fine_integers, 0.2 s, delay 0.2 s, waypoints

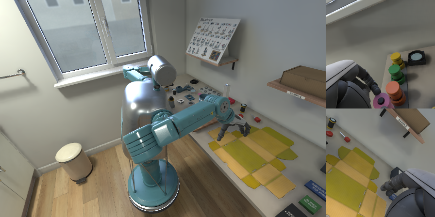R 382 -385 1042, 0 0 -100, 100 0 0, 96, tips 15 -12 123, 21 106 124, 4 106 125. L 249 625 866, 22 20 -95, 69 -72 1, 13, tips 17 -27 107, 17 -65 108, 7 -45 63. Base. Camera 20 -790 1541, 15 81 -57, 97 -24 -9
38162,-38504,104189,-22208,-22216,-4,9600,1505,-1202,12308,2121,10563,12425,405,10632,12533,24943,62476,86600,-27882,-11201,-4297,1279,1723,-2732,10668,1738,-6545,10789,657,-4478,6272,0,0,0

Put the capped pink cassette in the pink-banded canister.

38152,-38441,104263,-22214,-22214,1,9600,1500,-1198,12309,2123,10560,12426,403,10630,12534,24376,62704,86311,-27837,-11277,-4239,0,1731,-3375,10408,1849,-5833,10530,660,-4483,6267,-24,16,4
